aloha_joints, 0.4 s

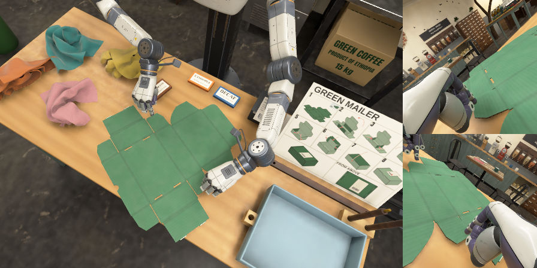R joints 68 26 -82 96 26 -60 76, 631 10 36, 20 22 -95, 96 13 24, 0, tips 21 44 80, 16 56 127, 6 44 74, -10 40 66, -22 38 60. L joints 60 31 -39 38 103 -44 -61, 795 310 36, 37 -29 -88, -75 46 -47, 0, tips 21 -44 80, 18 -45 123, 6 -43 74, -10 -41 66, -22 -39 60. Torso joints 618. Base. Camera 1017 342 884, -41 -13 -90, -45 89 7
[1.041, 0.541, -0.679, 0.663, 1.794, -0.769, -1.064, 0.00, 0.021, -0.044, 0.080, 0.018, -0.045, 0.123, 0.006, -0.043, 0.074, -0.010, -0.041, 0.066, -0.022, -0.039, 0.060, 1.182, 0.446, -1.434, 1.684, 0.446, -1.053, 1.332, 0.00, 0.021, 0.044, 0.080, 0.016, 0.056, 0.127, 0.006, 0.044, 0.074, -0.010, 0.040, 0.066, -0.022, 0.038, 0.060, 0.618, 0.000, 0.000, 0.000]

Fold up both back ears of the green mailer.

[1.044, 0.537, -0.672, 0.641, 1.792, -0.763, -1.093, 0.00, 0.021, -0.044, 0.080, 0.018, -0.048, 0.125, 0.006, -0.043, 0.075, -0.010, -0.041, 0.066, -0.022, -0.039, 0.060, 1.183, 0.440, -1.445, 1.693, 0.422, -1.098, 1.340, 0.00, 0.021, 0.044, 0.080, 0.017, 0.049, 0.125, 0.006, 0.044, 0.074, -0.010, 0.040, 0.067, -0.022, 0.038, 0.060, 0.618, 0.000, 0.000, 0.000]
